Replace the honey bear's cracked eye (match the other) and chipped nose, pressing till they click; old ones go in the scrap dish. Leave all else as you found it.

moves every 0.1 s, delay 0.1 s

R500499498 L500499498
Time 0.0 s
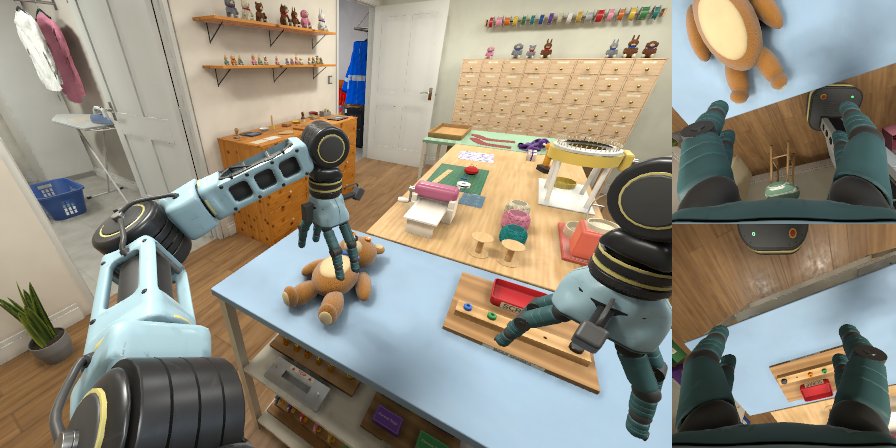C530 R568579299500600500438500579111t519434631i519566631m481566631r481434631e586536225 L495586364500600500562500421112t519566631i519434631m481434631r481566631e431557332 E552530

B501501503
B504505511
B509510523
B514516534
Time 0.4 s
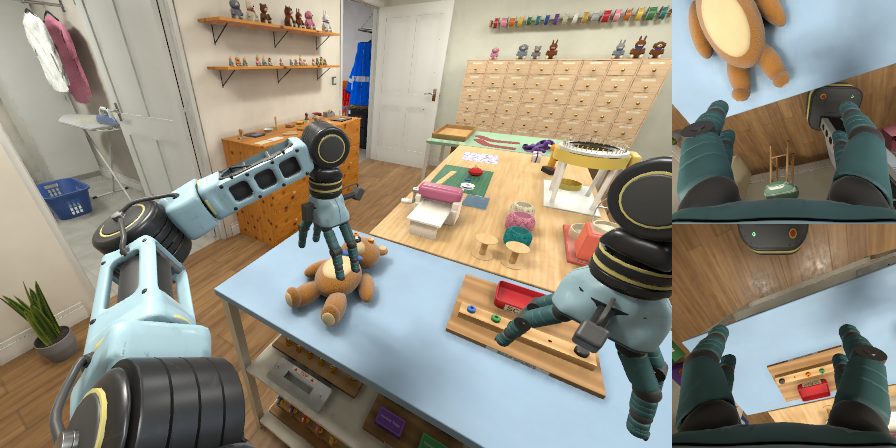C530 R568579300500600500438500579111t519434631i519566631m481566631r481434631e586536225 L495585365500600500562500421112t519566631i519434631m481434631r481566631e431557333 E552530

R499501502 B518520545
B521525554
B523529563
B526532570
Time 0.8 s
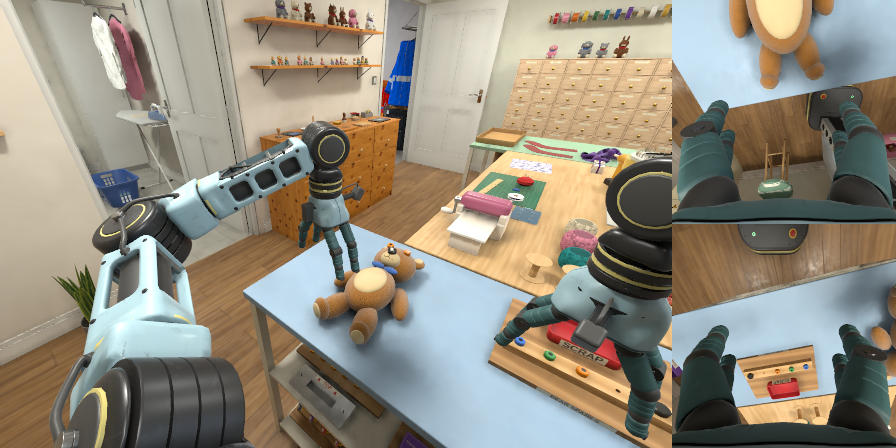C530 R568579299500600500438500579111t519434631i519566631m481566631r481434631e585536222 L495586364500600500562500421112t519566631i519434631m481434631r481566631e433557332 E552530

L498499499 B528535576
B529537580
B530538582
B530538582
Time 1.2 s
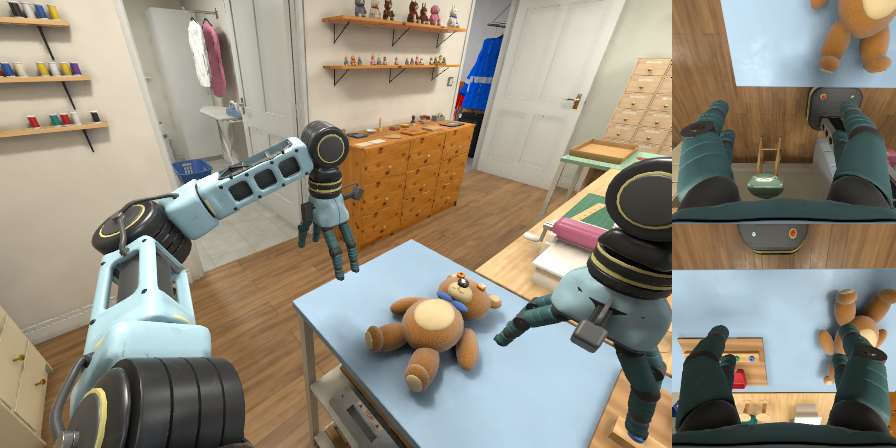C530 R568579299500600500438500579111t519434631i519566631m481566631r481434631e585536220 L494586364500600499562500421112t519566631i519434631m481434631r481566631e433557331 E552530

B530537581
B529536578
B527534573
B525531567
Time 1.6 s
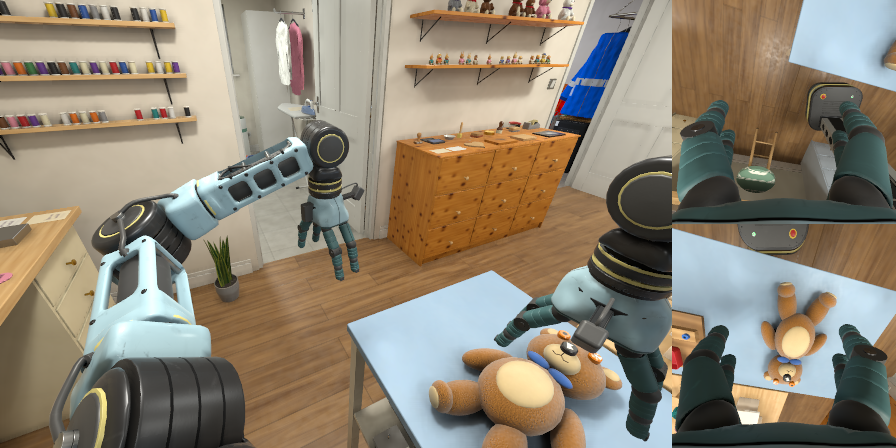C530 R568579299500600500438500579111t519434631i519566631m481566631r481434631e586536220 L495586364500600499562500421112t519566631i519434631m481434631r481566631e433557331 E552530

B522527560
B519523551
B515518541
B512513530
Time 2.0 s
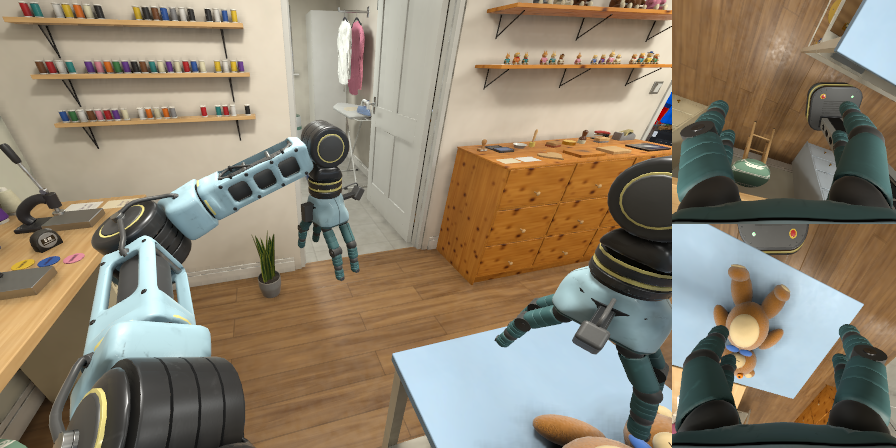C530 R568579299500600500438500579111t519434631i519566631m481566631r481434631e586536222 L495586364500600499562500421112t519566631i519434631m481434631r481566631e432557331 E552530

B507508518
B503504507
hold
hold
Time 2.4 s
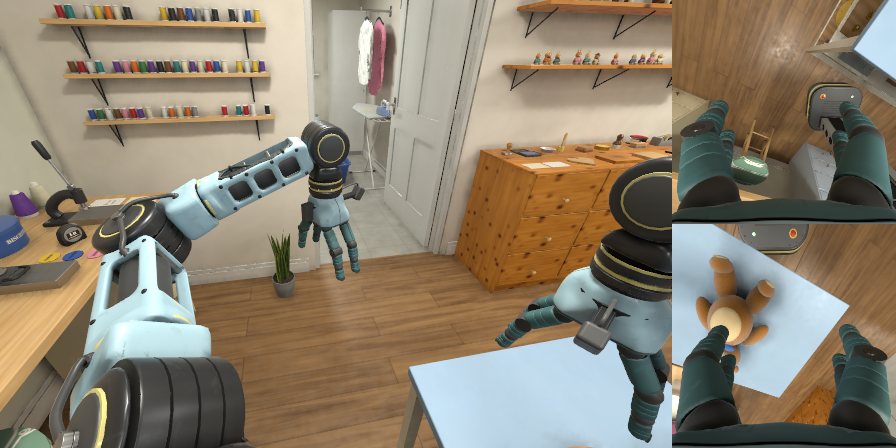C530 R568579299500600500438500579111t519434631i519566631m481566631r481434631e586536224 L495586364500600499562500421112t519566631i519434631m481434631r481566631e431557331 E552530

hold
hold
hold
hold
